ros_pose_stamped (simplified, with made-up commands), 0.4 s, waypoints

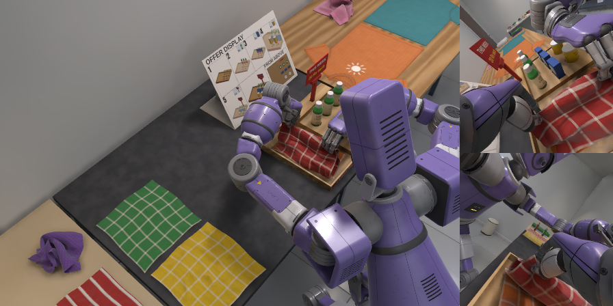R 425 -101 86, -16 44 -88, -30 83 47, 0, tips 17 50 122, 21 65 124, 4 55 126, -13 56 122. L 591 -36 93, -4 10 -99, -34 93 10, 0, tips 16 -43 122, 20 -57 125, 4 -55 124, -12 -52 122. Base. Camera -282 653 1256, 57 -29 -77, -48 -88 -3
right_pose: {position: {x: 0.4246, y: -0.1015, z: 0.0863}, orientation: {x: 0.167, y: -0.956, z: -0.238, w: 0.043}}
right_gripper: {position: 0.0000}
right_thumb: {thumb_x: 0.0171, thumb_y: 0.0497, thumb_z: 0.1225}
right_index: {index_x: 0.0210, index_y: 0.0649, index_z: 0.1239}
right_middle: {middle_x: 0.0038, middle_y: 0.0549, middle_z: 0.1259}
right_ring: {ring_x: -0.0128, ring_y: 0.0561, ring_z: 0.1215}
left_pose: {position: {x: 0.5907, y: -0.0358, z: 0.0930}, orientation: {x: 0.173, y: -0.984, z: -0.051, w: 0.009}}
left_gripper: {position: 0.0000}
left_thumb: {thumb_x: 0.0156, thumb_y: -0.0431, thumb_z: 0.1222}
left_index: {index_x: 0.0201, index_y: -0.0569, index_z: 0.1252}
left_middle: {middle_x: 0.0037, middle_y: -0.0551, middle_z: 0.1242}
left_ring: {ring_x: -0.0125, ring_y: -0.0517, ring_z: 0.1220}
base: {forward: 0.0000, left: 0.0000, turn_left: 0.000}

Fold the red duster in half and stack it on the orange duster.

right_pose: {position: {x: 0.4299, y: -0.1162, z: 0.0769}, orientation: {x: 0.167, y: -0.957, z: -0.234, w: 0.041}}
right_thumb: {thumb_x: 0.0173, thumb_y: 0.0665, thumb_z: 0.1140}
right_index: {index_x: 0.0206, index_y: 0.0580, index_z: 0.1219}
right_middle: {middle_x: 0.0046, middle_y: 0.0462, middle_z: 0.1217}
right_ring: {ring_x: -0.0128, ring_y: 0.0562, ring_z: 0.1215}
left_pose: {position: {x: 0.5973, y: -0.0510, z: 0.0831}, orientation: {x: 0.173, y: -0.984, z: -0.049, w: 0.007}}
left_thumb: {thumb_x: 0.0171, thumb_y: -0.0581, thumb_z: 0.1159}
left_index: {index_x: 0.0197, index_y: -0.0437, index_z: 0.1201}
left_middle: {middle_x: 0.0043, middle_y: -0.0512, middle_z: 0.1222}
left_ring: {ring_x: -0.0125, ring_y: -0.0525, ring_z: 0.1220}
base: {forward: 0.0005, left: 0.0004, turn_left: 0.000}
